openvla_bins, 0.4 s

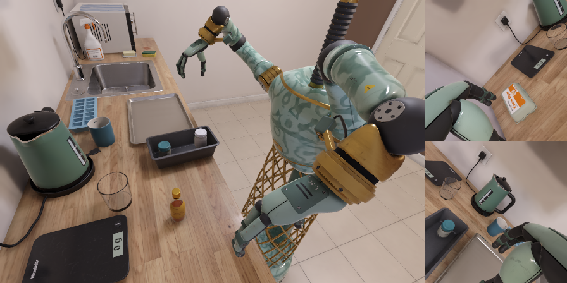R -70 -239 738, -4 79 62, -95 16 -27, 58, tips 13 4 105, 18 73 106, 3 75 105. L 82 130 297, -5 77 64, 94 -18 29, 81, tips 13 10 103, 18 -89 104, 3 -89 105. Camera 563, 5 -77 -64

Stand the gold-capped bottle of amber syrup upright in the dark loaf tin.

124 189 85 117 136 132 98 129 143 127 128 120 127 128 124 127 128 128 128 128 128 128 255 128 128 128 128 128 128 128 128 128
